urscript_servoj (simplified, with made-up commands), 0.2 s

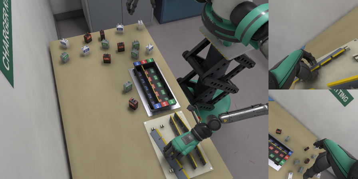R joints 116 52 -73 121 80 -97 67, 451 -128 1132, 0 0 -100, 100 0 0, 96, tips 15 -12 123, 21 106 124, 4 106 125, -13 107 122, -28 104 102. L joints 40 81 -53 99 29 -24 60, 573 442 826, 34 3 -94, -94 -8 -34, 22, tips 15 -28 124, 24 -65 125, 6 -66 126, -10 -40 66, -22 -39 60. Torso joints 221. Base. Camera 857 701 1751, -24 -54 -80, -92 40 0
right: servoj([2.0222, 0.8998, -1.2733, 2.1138, 1.3991, -1.6993, 1.1720])
right: rq_move(0)
right: set_thumb([0.015, -0.012, 0.123])
right: set_index([0.021, 0.106, 0.124])
right: set_middle([0.004, 0.106, 0.125])
right: set_ring([-0.013, 0.107, 0.122])
right: set_little([-0.028, 0.104, 0.102])
left: servoj([0.7048, 1.4118, -0.9226, 1.7249, 0.5020, -0.4171, 1.0405])
left: rq_move(196)
left: set_thumb([0.015, -0.028, 0.124])
left: set_index([0.024, -0.065, 0.125])
left: set_middle([0.006, -0.066, 0.126])
left: set_ring([-0.010, -0.040, 0.066])
left: set_little([-0.022, -0.039, 0.060])
set_torso([0.221])
set_base([0.000, 0.000, 0.0000])

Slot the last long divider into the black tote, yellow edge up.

right: servoj([2.0218, 0.8984, -1.2741, 2.1120, 1.3984, -1.6989, 1.1715])
left: servoj([0.7137, 1.3935, -0.9251, 1.7042, 0.5134, -0.4176, 1.0181])
left: set_little([-0.021, -0.039, 0.059])
